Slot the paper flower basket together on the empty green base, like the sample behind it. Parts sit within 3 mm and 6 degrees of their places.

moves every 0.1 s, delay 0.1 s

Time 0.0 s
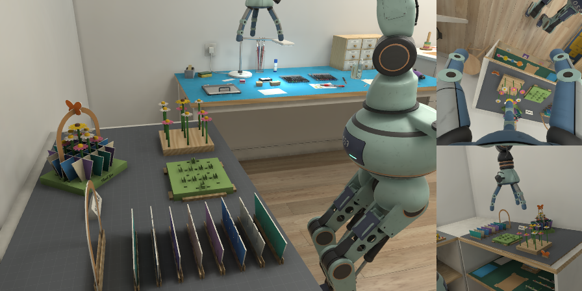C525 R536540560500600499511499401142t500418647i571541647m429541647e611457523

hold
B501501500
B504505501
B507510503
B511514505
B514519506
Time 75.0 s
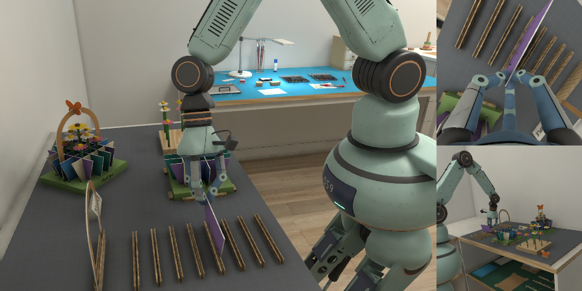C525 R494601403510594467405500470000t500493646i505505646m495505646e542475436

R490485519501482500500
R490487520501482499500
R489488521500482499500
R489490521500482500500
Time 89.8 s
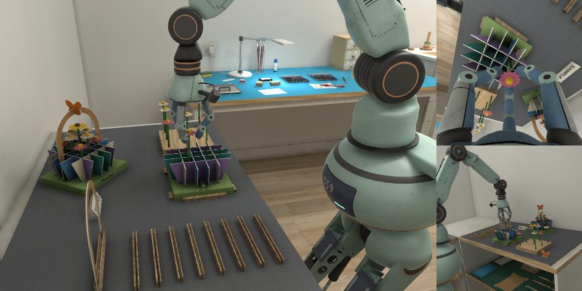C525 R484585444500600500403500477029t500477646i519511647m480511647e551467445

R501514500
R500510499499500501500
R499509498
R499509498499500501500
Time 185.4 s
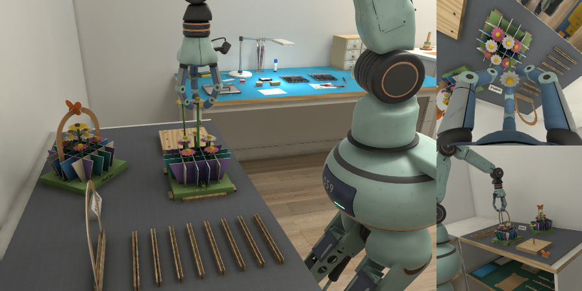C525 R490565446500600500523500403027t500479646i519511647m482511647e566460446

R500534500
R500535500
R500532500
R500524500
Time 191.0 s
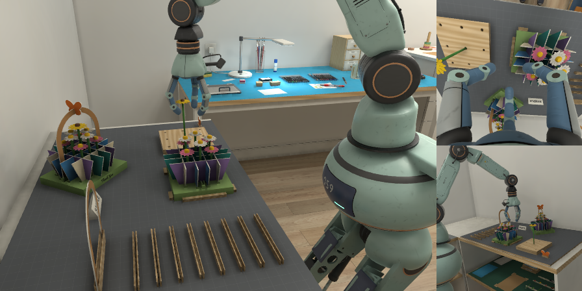C525 R483578480502600499478500402055t500465646i530518647m469518647e551468458

R486502549501519499500
R486503549501519500500
R487504546501516500500
R490507539501513500500
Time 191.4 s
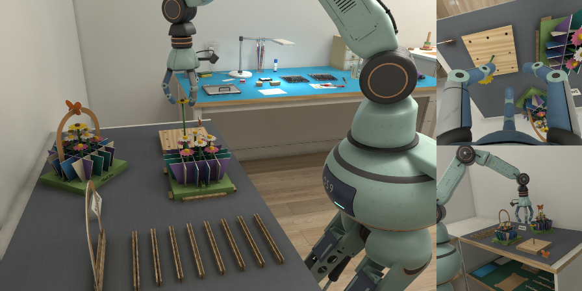C525 R477578502503600498451500413055t500465646i530518647m469518647e544475468

R493513524500507500500
R497518510500502501500
R499519503
R500517500501500500500
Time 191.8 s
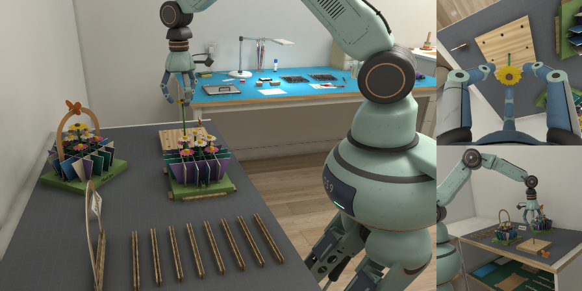C525 R474584514503600498440500420055t500465646i530518647m469518647e539481475

R500510499
hold
R500500500
hold
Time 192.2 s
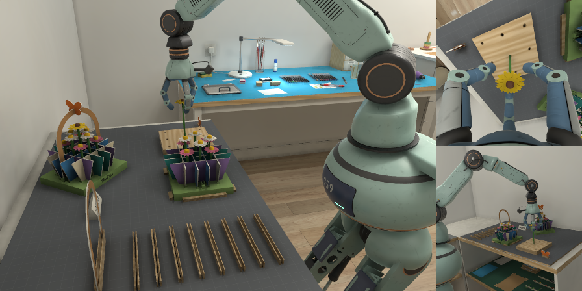C525 R474588514503600499440501420055t500465646i530518647m469518647e537483476

hold
R501500499t500505500i495497500m505497500
R502499498
Rt500505500i495497500m505497500
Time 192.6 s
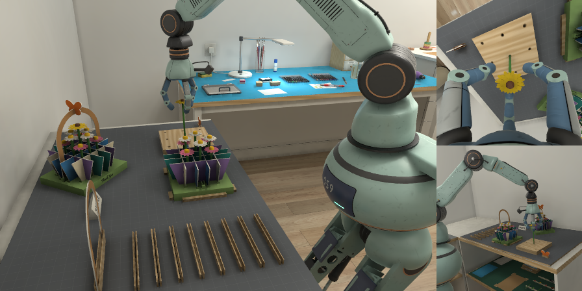C525 R474588514503600499440501420053t500466646i530517647m470517647e537483476

Rt500502500i499499499m501499499
Rt500504499i495497498m505497498
Rt500502500i498499500m502499500
Rt500502499i496498499m504498499
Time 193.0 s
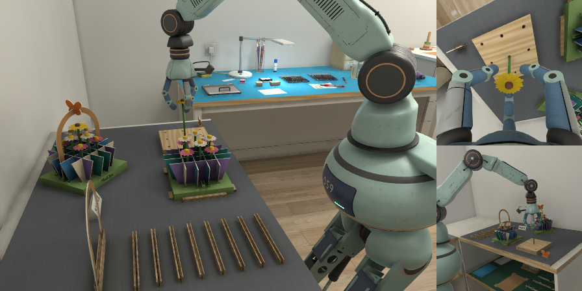C525 R475588514503600499440501420042t500471646i525514646m475514646e538482475

Rt500504499i495497499m505497499
Rt500501500i499499500m501499500
Rt500503500i496498499m504498499
Rt500498501i504502501m497502501
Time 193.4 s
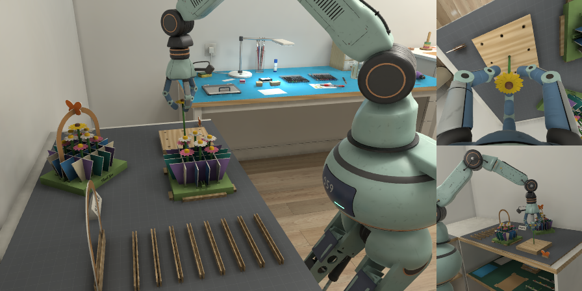C525 R475588514503600499440501420032t500474645i520512645m479512645e538482475

R500499500m497502501
R500495500i504502501
R500489500
R500482500
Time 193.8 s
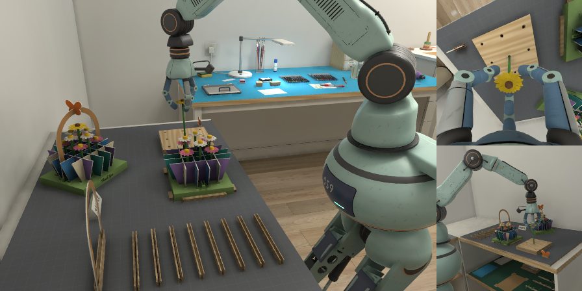C525 R475587514503600499440501420038t500473646i523513646m477513646e538482475

R500476499500501500500
R502471489500503500500
R505467477500506500500
R509466465500508500500
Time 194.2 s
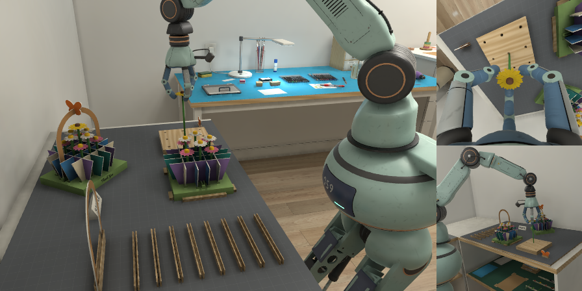C525 R475577512503600499439501421038t500473646i524514646m477514646e541478473

R511468458500510500500
R511472455500510501500
R511475453500510501500
R512477451500510500500
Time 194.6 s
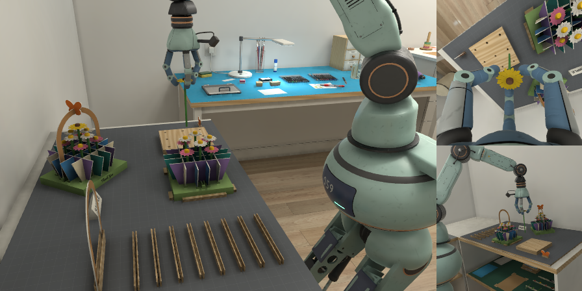C525 R479563494501600499428500430038t500473646i524514646m477514646e552468462

R513479450500510500500
R513481449500510500500
R512484450499510500500
R511489453499509500500
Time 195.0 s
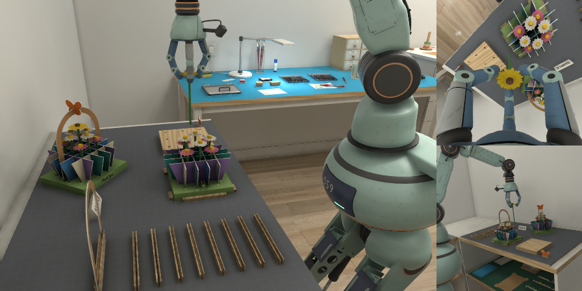C525 R484554472501600500418501442038t500473646i524514646m477514646e563461453

R510495459500507500500
R507503471500505500500
R504508483
R501507493499501500500
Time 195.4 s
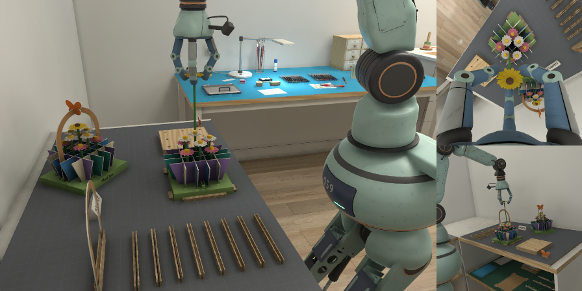C525 R488551454500600501412501452038t500473646i524514646m477514646e569459448

hold
hold
hold
hold
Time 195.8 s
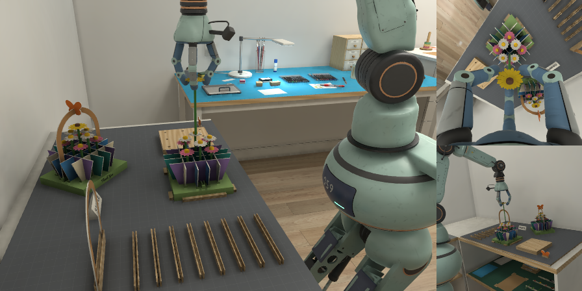C525 R488553453500600500412500453038t500473646i524514646m477514646e569459448

hold
hold
R502510500499500500500
R503521499
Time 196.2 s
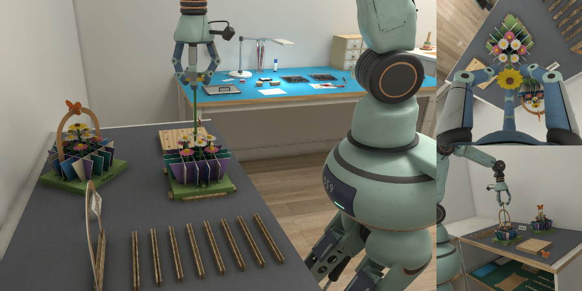C525 R488553453500600500412500453038t500473646i524514646m477514646e569459448

R502532499499500499500
R500538500
R500542500
R500539500
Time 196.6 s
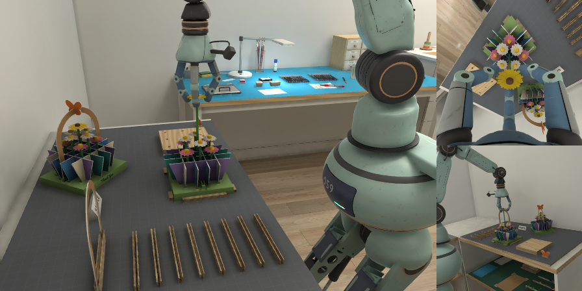C525 R489566452501600499412500453038t500473646i524514646m476514646e564461448

R500530500
R500520500
R501514499
R501511500
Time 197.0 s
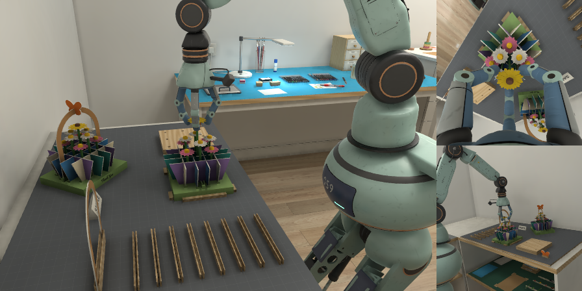C525 R489580452501600499412501453038t500473646i524514646m476514646e557464448

R502509502
R502508504
R502505503
hold
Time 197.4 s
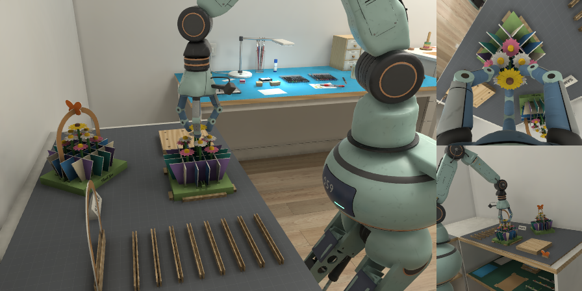C525 R490584453501600499412500453038t500473646i524514646m476514646e555465449

hold
R500500500
hold
hold
